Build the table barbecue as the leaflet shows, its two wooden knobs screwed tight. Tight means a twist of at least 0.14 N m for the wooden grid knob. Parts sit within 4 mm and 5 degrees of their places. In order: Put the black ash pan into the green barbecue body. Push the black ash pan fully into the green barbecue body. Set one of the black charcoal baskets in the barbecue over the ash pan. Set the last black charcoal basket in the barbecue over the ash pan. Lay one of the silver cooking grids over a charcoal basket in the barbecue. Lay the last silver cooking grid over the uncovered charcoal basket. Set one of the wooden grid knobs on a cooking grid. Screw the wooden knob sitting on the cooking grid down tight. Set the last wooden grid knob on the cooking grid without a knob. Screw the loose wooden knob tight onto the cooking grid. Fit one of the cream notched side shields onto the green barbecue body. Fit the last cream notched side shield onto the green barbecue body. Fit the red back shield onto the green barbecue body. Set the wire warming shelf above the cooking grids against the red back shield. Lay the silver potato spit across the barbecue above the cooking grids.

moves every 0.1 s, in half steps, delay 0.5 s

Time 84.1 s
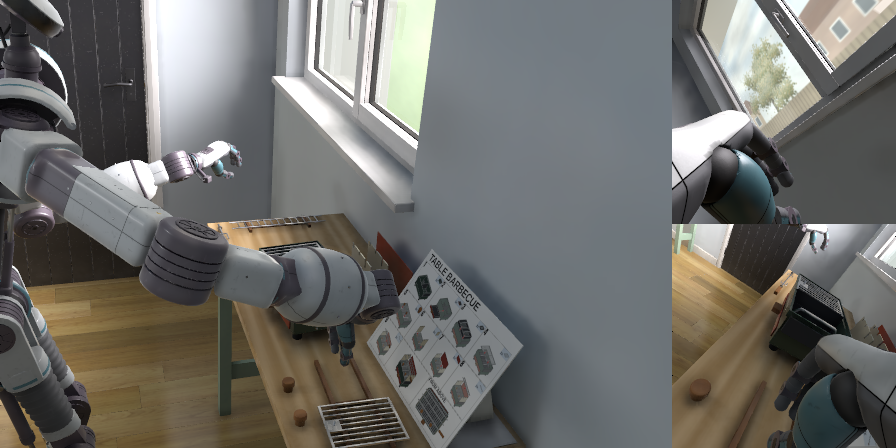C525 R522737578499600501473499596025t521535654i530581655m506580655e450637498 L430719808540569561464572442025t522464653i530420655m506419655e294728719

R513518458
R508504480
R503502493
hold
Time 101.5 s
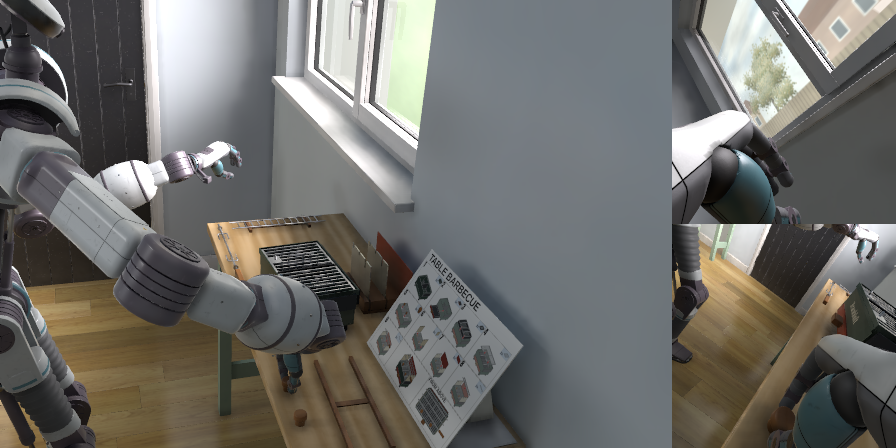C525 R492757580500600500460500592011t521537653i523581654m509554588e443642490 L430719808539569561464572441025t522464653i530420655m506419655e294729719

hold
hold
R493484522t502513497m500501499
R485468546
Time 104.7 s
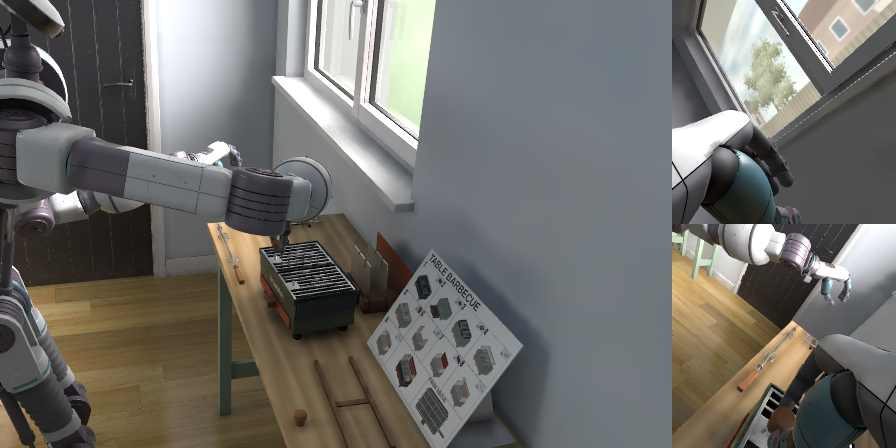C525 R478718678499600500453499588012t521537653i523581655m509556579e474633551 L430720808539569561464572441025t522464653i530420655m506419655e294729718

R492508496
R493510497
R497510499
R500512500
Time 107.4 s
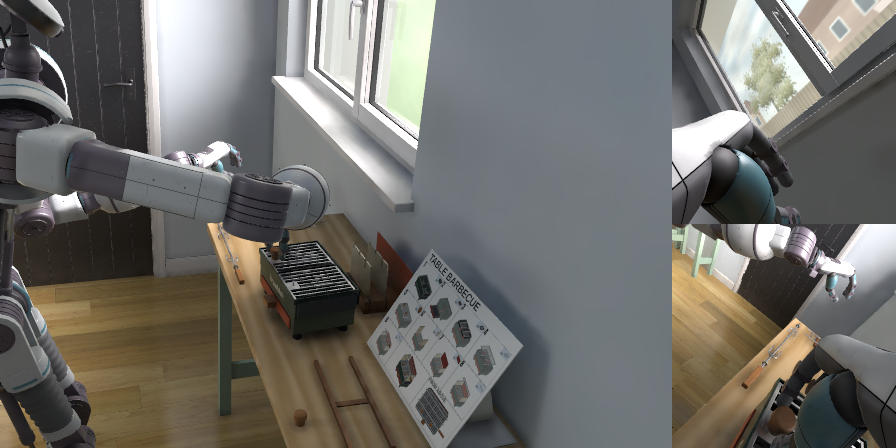C525 R476724677499600500453499588016t513534653i531584655m509556583e474636551 L430719808539569561464572441025t522464653i530420655m506419655e294729719

Ri496493498m500500501
Rt511504500i495494498
Rt511505499i493494497m500500501
Rt512505498i492494497
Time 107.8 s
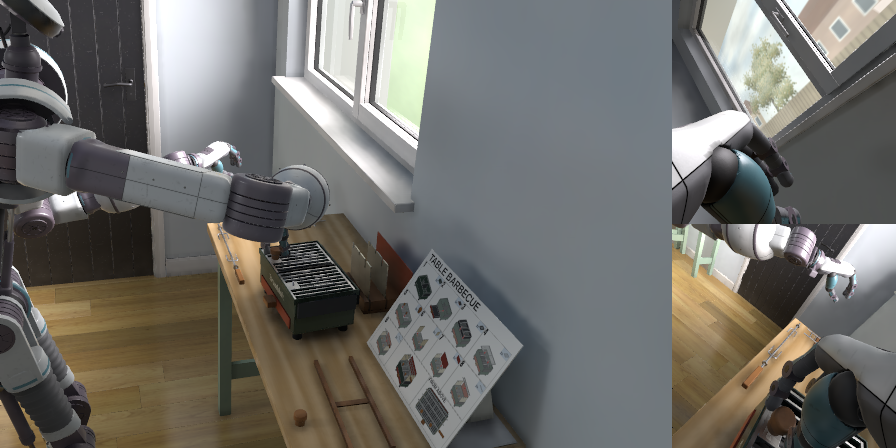C525 R476724677499600500453499588000t503545653i541573654m509556585e474636551 L430719808539569561464572441025t522464653i530420655m506419655e294729719

Rt513506498i492494497
Rt514507497i493492497
Rt513509497i494492497
Rt510511497i495491497
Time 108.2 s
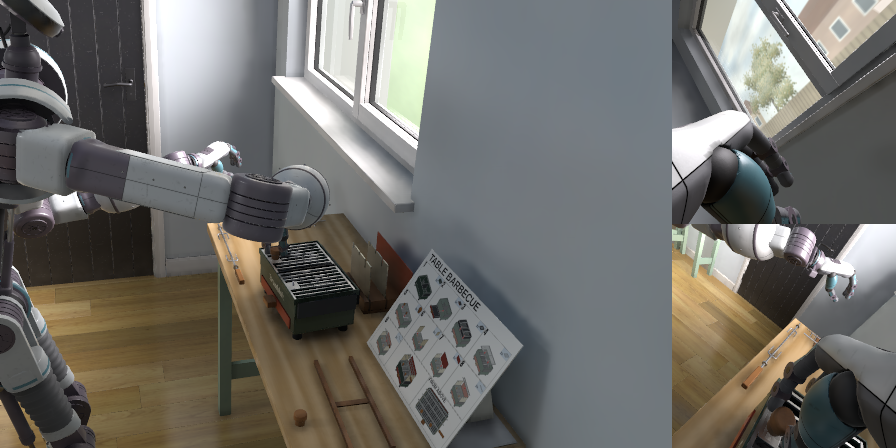C525 R476724677499600500453499588001t506543653i538574655m509556586e474636551 L430719808539569561464572441025t522464653i530420655m506419655e294729719

Rt504500500i497502500
Rt502497500i499505500
Rt500497499
Rt496498500i505503500
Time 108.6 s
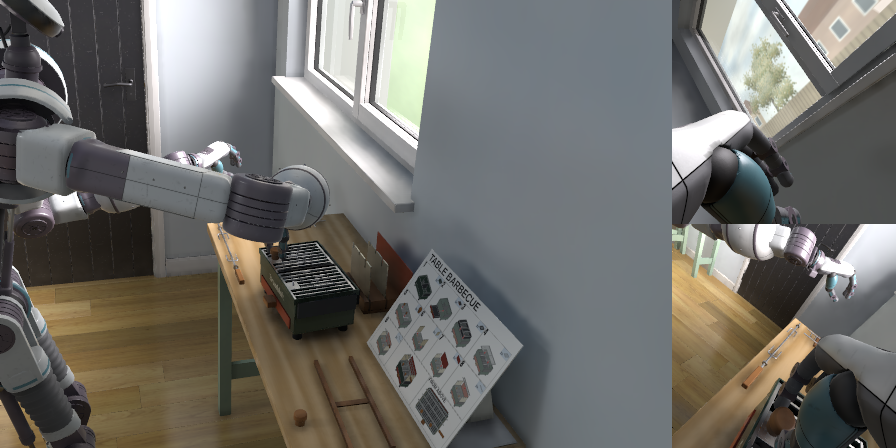C525 R476724677499600500453499588010t515537654i529579655m509556587e474636551 L430719808539569561464572441025t522464653i530420655m506419655e294729719

Rt488502500i511499500
Rt483507500i516494500
Rt485510500i514491500
Rt493510500i507491500
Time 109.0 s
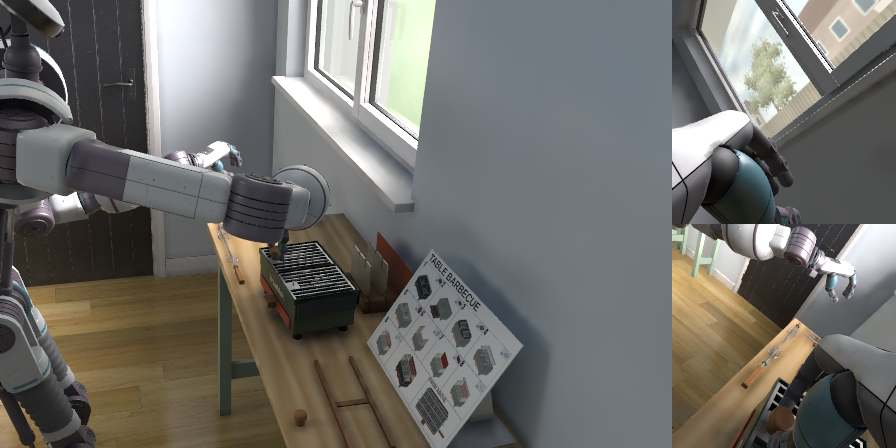C525 R477724677499600500453499588015t521534654i523582655m509556587e474636551 L430719808539569561464572441025t522464653i530420655m506419655e294729719

Rt503510499i499490498
Rt509511499i494489498
Rt510507500i494492498
Rt509505500
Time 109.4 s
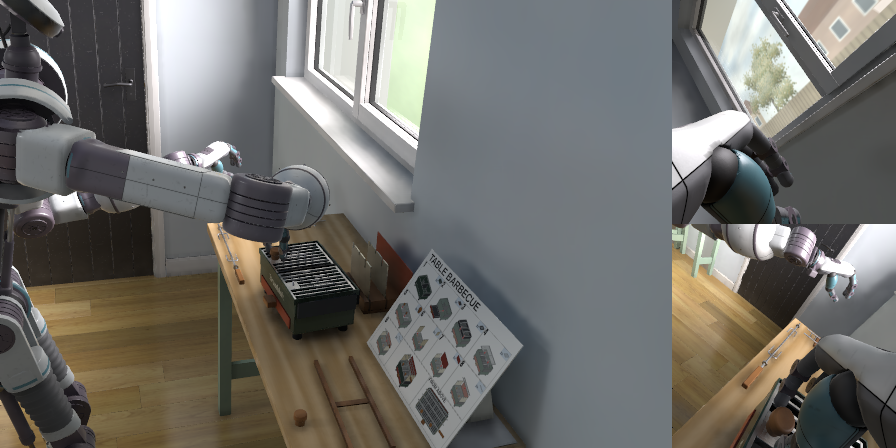C525 R476724677499600500453499588016t513534654i532584655m509556587e474636551 L430719808539569561464572441025t522464653i530420655m506419655e294729719

Rt510505499i495494497
Rt510505499i494494497
Rt512505498i493494497
Rt513506498i492494497
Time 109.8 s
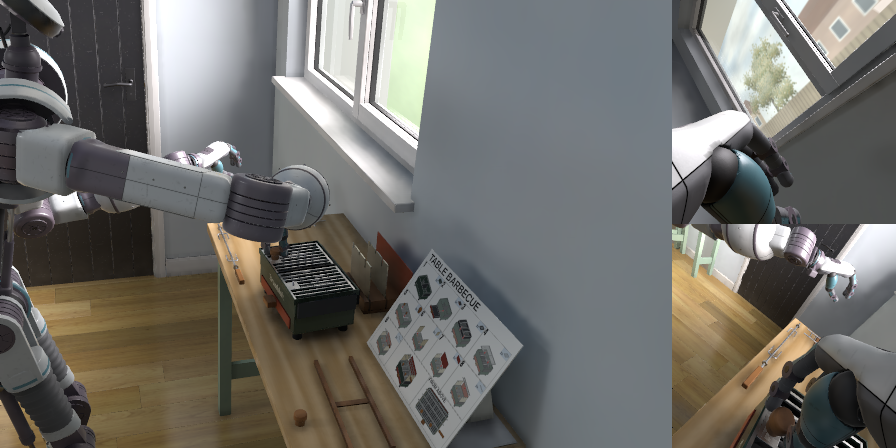C525 R476724677499600500453499588000t504546653i541573654m509556587e474636551 L430719808539569561464572441025t522464653i530420655m506419655e294729719

Rt513507497i492493497
Rt513509497i493492497
Rt512510497i495491497
Rt506500500i496501500
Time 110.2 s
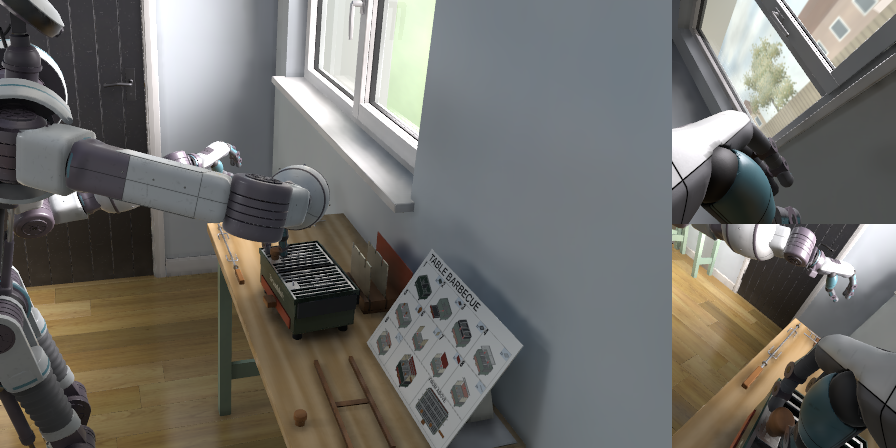C525 R476724677499600500453499588002t507543653i538575655m509556587e474636551 L430719808539569561464572441025t522464653i530420655m506419655e294729719

Rt503498499i498504500
Rt502497499i500506500
Rt499498500i503504500
Rt492500500i509501500
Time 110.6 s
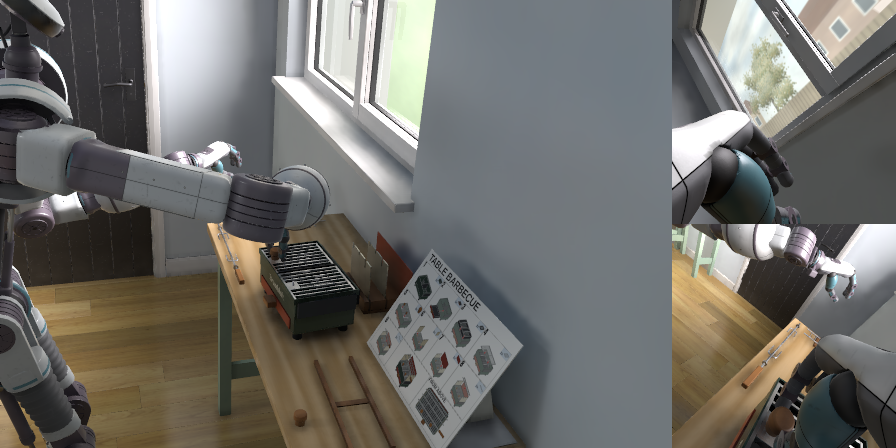C525 R477724677499600500453499588011t516537653i527579655m509556587e474636551 L430719808539569561464572441025t522464653i530420655m506419655e294729719

Rt485505500i515495500
Rt483509500i515491500
Rt489510500i509491500
Rt499510500i502491499
